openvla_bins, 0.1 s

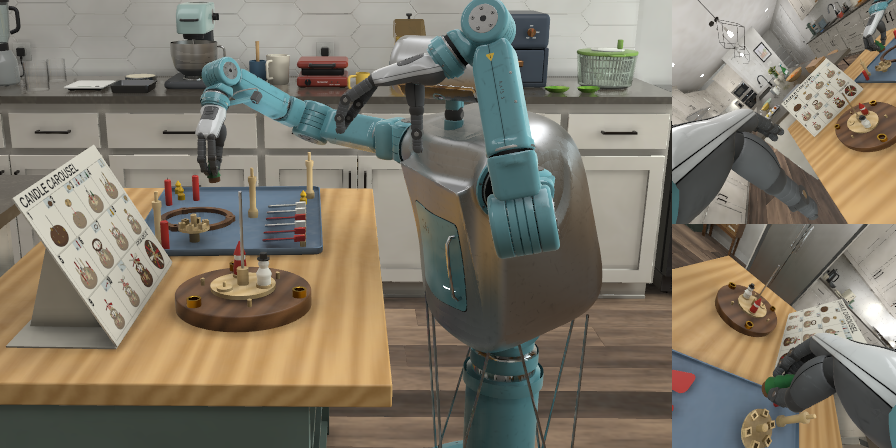R -274 -126 1886, 1 95 30, -26 29 -92, 15, tips 15 31 124, 24 60 125, 6 63 126. L 67 -134 1265, -25 91 32, 96 28 -4, 96, tips 15 12 123, 21 -106 124, 4 -106 125. Base. Camera 626, 0 -96 -30

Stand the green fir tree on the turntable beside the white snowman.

131 135 107 127 124 127 0 128 129 127 128 127 128 128 127 128 128 128 128 128 128 128 255 128 128 128 128 128 128 128 128 128 128 128 128
